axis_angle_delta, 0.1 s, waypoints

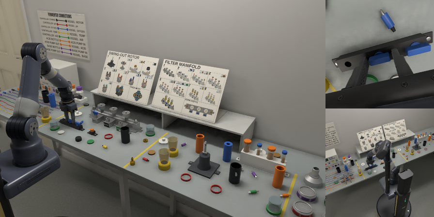R 443 158 42, -1 0 -100, 0 -100 0, 47. Base. Camera -536 -1184 853, 75 50 -43, 55 -84 -1

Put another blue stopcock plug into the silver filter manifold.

position: 0.0 0.0 0.0; rotation: -0.07 -1.00 0.01 0.4; gripper: 2.9
base: 0.0 0.0 0.1
